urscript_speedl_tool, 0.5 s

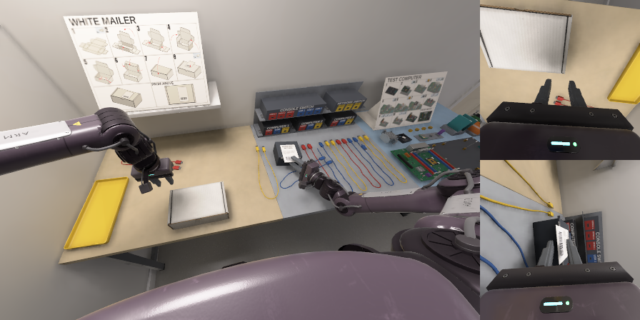R 257 609 473, -46 23 86, 0 -97 26, 25. L -279 517 303, -2 99 10, -98 0 -20, 34. Base. Camera 688, 0 79 62, 100 0 0

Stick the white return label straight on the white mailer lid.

speedl(in_tool([0.006, 0.009, -0.010, 0.00, 0.00, 0.00]), a=5) # right
rq_move(254) # right
speedl(in_tool([0.000, 0.000, 0.000, 0.00, 0.00, 0.00]), a=5) # left
rq_move(176) # left
set_base([0.000, 0.000, 0.000])
